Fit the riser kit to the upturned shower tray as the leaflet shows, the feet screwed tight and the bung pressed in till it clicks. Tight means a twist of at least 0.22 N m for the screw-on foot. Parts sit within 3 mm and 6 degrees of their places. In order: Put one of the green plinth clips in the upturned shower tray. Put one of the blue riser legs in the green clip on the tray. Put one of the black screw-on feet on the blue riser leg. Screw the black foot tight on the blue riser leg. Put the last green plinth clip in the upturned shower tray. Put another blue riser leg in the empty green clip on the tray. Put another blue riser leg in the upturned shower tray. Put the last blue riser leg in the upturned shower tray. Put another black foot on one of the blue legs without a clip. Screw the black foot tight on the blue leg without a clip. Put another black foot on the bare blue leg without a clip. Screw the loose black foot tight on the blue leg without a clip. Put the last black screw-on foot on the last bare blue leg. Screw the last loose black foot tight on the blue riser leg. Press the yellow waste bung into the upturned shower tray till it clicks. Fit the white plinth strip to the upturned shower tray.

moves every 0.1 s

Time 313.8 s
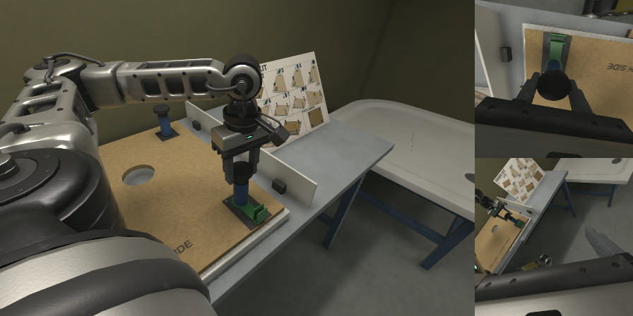C537 R593526221499558581596522485110e573532118 L503585338500600500413500451052e431534335 E550538

L499502500500547501500
L499502501500548501500
L499502501500548501500
L500501501501547501500
L500501501501547501500
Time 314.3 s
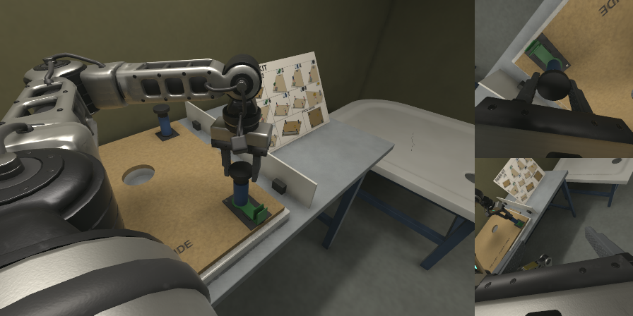C537 R593526221499558581596522485110e573532118 L503585338500600500404500528052e431535335 E550538

L500502501501547501500
L500501501501547501500
L500501501501548501500
L500501501501548500500
L500501500501540500500
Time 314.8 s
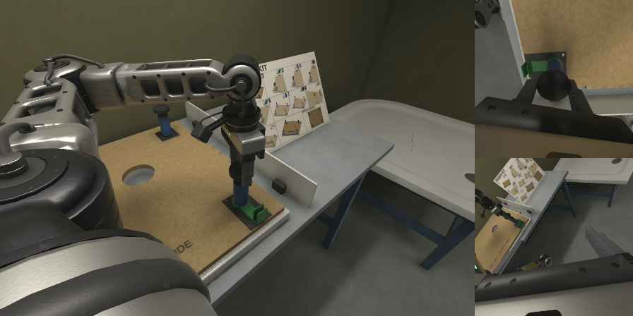C537 R593526221499558581596522485110e573532118 L503585338500600500461500592052e431535334 E550538

L500501500501522500500
hold
hold
L500501500501501500514
L500501500501501500511
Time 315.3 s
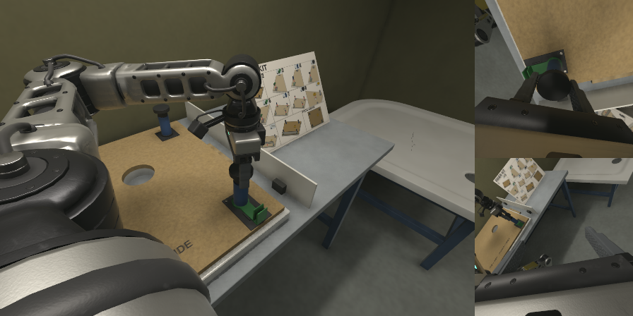C537 R593526221499558581596522485110e573532118 L503585338500600500479500598066e431535334 E550538

hold
hold
L500500501500498500500
L500500501500482500500
L500500500500461501500
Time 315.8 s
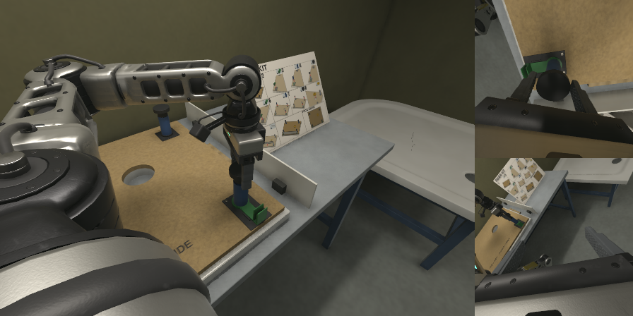C537 R593526221499558581596522485110e573532118 L503585338500600500461500592063e431535334 E550538

L500500499500449501500
L500500500500447500500
L500500500500447499500
L500500500500446499500
L500500500499446500500
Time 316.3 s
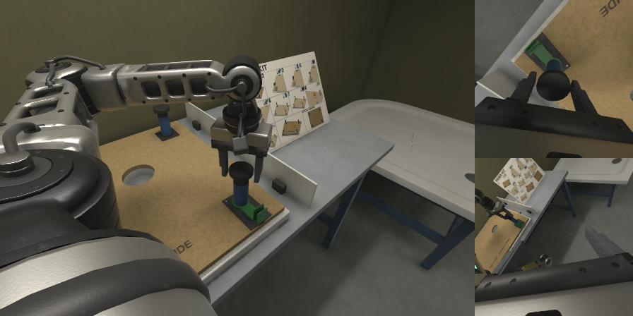C537 R593526221499558581596522485110e573532118 L503585338500600500401500516063e431536334 E550538

L500500500499447500500
L500500500500447500500
L500500500500447500500
L500500500500447500500e499497500
L500500500500447500500
